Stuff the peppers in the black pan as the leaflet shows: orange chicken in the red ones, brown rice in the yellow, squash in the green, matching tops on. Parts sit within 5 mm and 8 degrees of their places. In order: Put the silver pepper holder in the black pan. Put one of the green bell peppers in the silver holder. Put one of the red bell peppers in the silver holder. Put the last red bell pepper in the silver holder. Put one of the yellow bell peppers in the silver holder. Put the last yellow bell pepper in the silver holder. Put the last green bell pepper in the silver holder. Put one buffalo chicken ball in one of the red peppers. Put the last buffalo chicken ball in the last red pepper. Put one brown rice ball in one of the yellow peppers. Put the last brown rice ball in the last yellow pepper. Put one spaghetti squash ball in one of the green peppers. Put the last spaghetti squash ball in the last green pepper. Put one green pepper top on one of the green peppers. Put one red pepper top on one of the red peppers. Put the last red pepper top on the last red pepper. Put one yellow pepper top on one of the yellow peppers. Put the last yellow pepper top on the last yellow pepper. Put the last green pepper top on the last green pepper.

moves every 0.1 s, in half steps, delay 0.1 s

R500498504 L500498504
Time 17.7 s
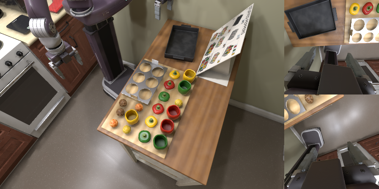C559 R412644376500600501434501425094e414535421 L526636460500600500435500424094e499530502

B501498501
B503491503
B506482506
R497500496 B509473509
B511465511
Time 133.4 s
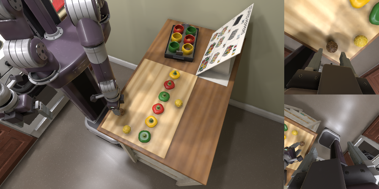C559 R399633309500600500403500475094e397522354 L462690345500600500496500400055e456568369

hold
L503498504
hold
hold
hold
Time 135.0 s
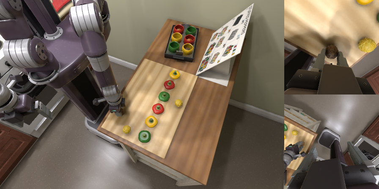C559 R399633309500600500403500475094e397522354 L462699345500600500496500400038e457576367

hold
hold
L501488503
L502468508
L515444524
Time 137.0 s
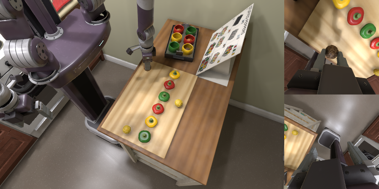C559 R399633309500600500403500475094e397522354 L502678408500600499509499400038e496552411

L572494595501494498500
Re500498500 L572494595500494500500e523502589
L572492595500494500500
L570492594500494500500
L563498599
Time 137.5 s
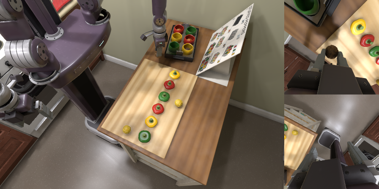C559 R399633310500600500403500475094e397522354 L519677432500600499514499401038e504552434

L563500599501494498500
L563502599501494498500
L565502600503494499500
L563502599503494499500
L564502597501494498500
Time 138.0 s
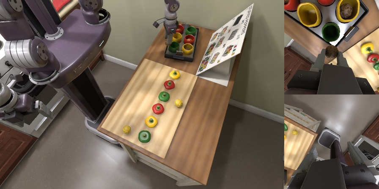C559 R399633310500600500403500475094e397522353 L536678457500600499519499402037e508557453

L560504593501496498500
L556506586501496498500
L541508564
L526508541
L511504517503500499500
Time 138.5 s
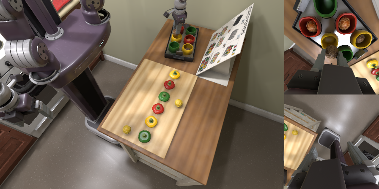C559 R399633310500600500403500475094e397522353 L550680479500600499523499403037e510567466

hold
hold
hold
hold
hold
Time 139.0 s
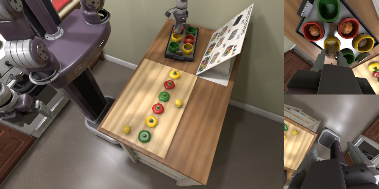C559 R399633310500600500403500475094e397522353 L552680482501600500523500403037e510569467

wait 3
L497510496
L499524497
L498538499
L498544499
L498536499
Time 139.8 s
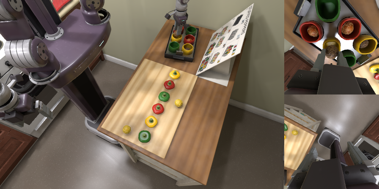C559 R399633310500600500403500475094e397522353 L552685481500600500523500403037e512573467

L498520499
L496506498
L496500498
hold
hold
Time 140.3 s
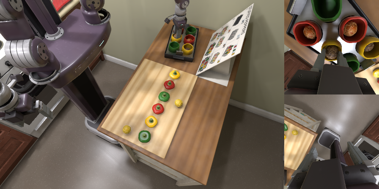C559 R399633310500600500403500475094e397522353 L552691481501600500523500403037e513578467

L498498499500500500510
L498498499500500500509
hold
hold
L496492498
L495480493
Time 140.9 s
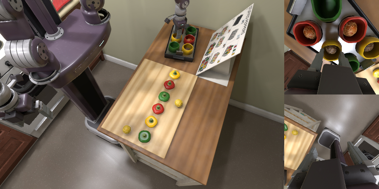C559 R399633310500600500403500475094e397522353 L552691481500600500523500403046e513578467

L483468473
L469462443
L456466416501500498500
L448474402
L446480397499500497500
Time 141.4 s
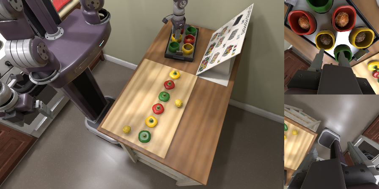C559 R399633310500600500403500475094e397522354 L547684471501600500523500403046e511568461

L446484397499500497500
L446488397499500497508
L444492396499500497500
L444494396502498496500
L446494397
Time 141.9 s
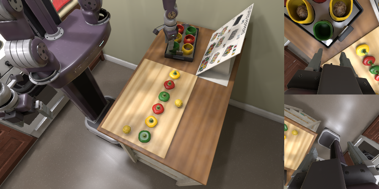C559 R399633310500600500403500475094e397522354 L534681444505600501523500403054e508558443

L447496395499500497500
L443498395500500496500
L442500397500500496500
L441500398499500497500
L443500398497500496500
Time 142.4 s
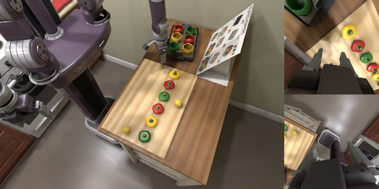C559 R399633309500600500403500475094e397522354 L521680417508600503524501403054e497556422

L444500396499500497500
L444500396499500497500
L443500398499500497500
L446500397499500497500
L446502397499500497500
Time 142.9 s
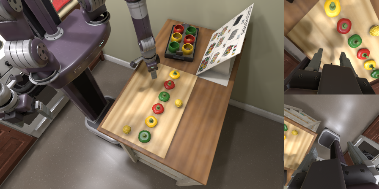C559 R399633309500600500403500475094e397522354 L507680390512599504524501403054e481558405

L446502397499500497500
L446502397497500496500
L446502397497500496500
L446504397499500497500
L446506397499500497500
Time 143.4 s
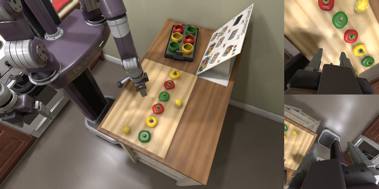C559 R399633309500600500403500475094e397522354 L493680363516599504525500403054e468563390

L446508397499500497500
L448508398499500497500
L448510398499500497500
L450516403499500497500
L452524407499500497500
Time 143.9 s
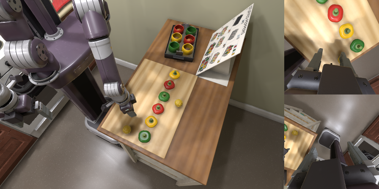C559 R399633309500600500403500475094e397522354 L480682336519598506525501403054e457573376

L461528425
L475528453
L489520478
L497510494
hold
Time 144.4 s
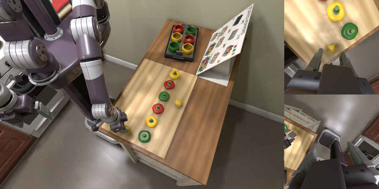C559 R399633309500600500403500475094e397522354 L471689320520598506525501403054e451587368

hold
hold
hold
hold
L500498504
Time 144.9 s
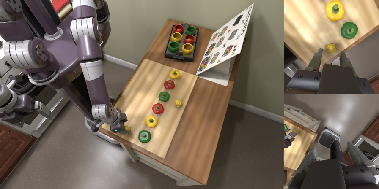C559 R399633309500600500403500475094e397522354 L471689320520598506525500403054e451588368

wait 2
L501498503
hold
L501500503
L501508503
L501518503
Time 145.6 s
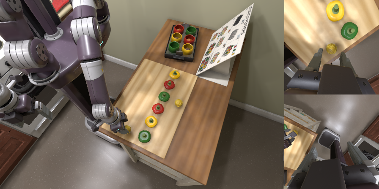C559 R399633309500600500403500475094e397522354 L472689320520598506525500403054e451588369

L501534503
L501544503498500499500
L502540505
L501526503498500499480
L499514502
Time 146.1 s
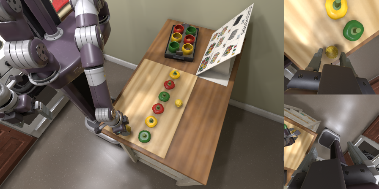C559 R399633309500600500403500475094e397522354 L472698320520598505525500403049e452595368

hold
hold
L499506502500500500496
hold
L499506502499500502500
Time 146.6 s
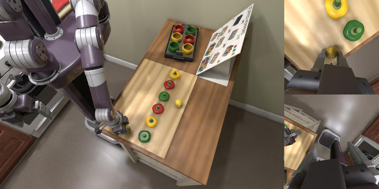C559 R399633309500600500403500475094e397522353 L472699320521598506525500403037e451596368

hold
hold
L501490503
L503470506500500500500
L514442521
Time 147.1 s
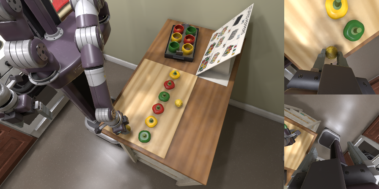C559 R399633309500600500403500475094e397522353 L472698320520598505525500403037e451596368

L524426544
L537428567
L549440583
L556456591
L559464594
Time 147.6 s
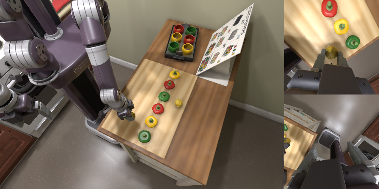C559 R399633310500600500403500475094e397522354 L481682334520598504525499403037e456576375

L558472596
L558476599
L558482601
L559486602
L560488600
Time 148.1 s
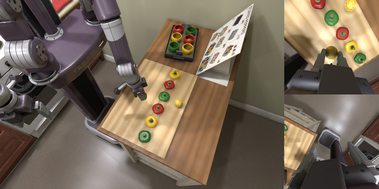C559 R399633309500600500403500475094e397522353 L496676359520598504525499403037e466562388

L560488600
L560490600
L560494600
L560494600
L560496600
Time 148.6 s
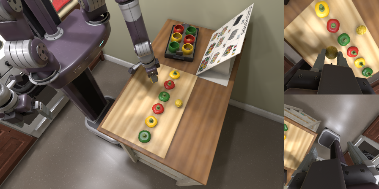C559 R399633309500600500403500475094e397522353 L511674384520598505525499403037e476557402

L560496600
L558496599e542492556
Re501498498 L560496600e547494557
L560498600
L560500600
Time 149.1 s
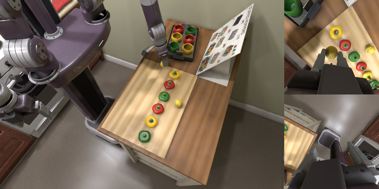C559 R399633309500600500403500475094e397522353 L526674409520598504525499403037e488555417

L560498600
L560498600
L561496598
L561498598
L562498601
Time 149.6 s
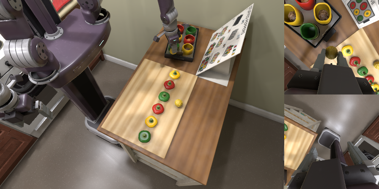C559 R399633310500600500403500475094e397522353 L541674434520598505525500403037e500555433

L562498601500500500500
L562498601
L560500600
L558500599
L558500599
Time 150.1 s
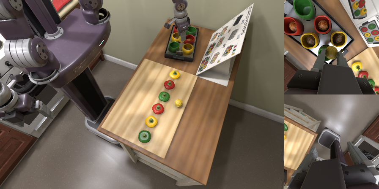C559 R399633310500600500403500475094e397522353 L557675460520598504525499403037e509559450

L558500599
L559504597
L559506597
L557508594
L550510585
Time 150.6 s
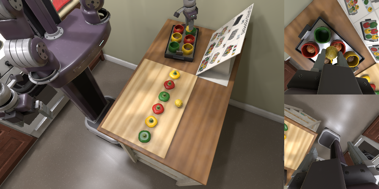C559 R399633310500600500403500475094e397522353 L572677485519598505525500403037e512572465

L535514562
L521514538
L509506516
hold
L498496499
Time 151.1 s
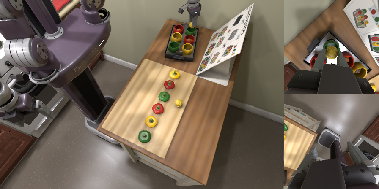C559 R399633310500600500403500475094e397522353 L579680497520598505525500403037e514586471

hold
hold
hold
L496496498
hold
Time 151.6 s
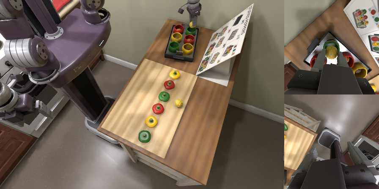C559 R399633310500600500403500475094e397522353 L579680497520598505525500403037e514586472

hold
hold
L497510496
L496524495
L496538495
L496544498
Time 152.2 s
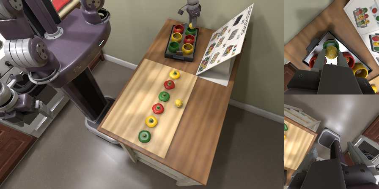C559 R399633310500600500403500475094e397522353 L579682496520598505525500403037e514588471

L498536499
L498522499
hold
hold
hold
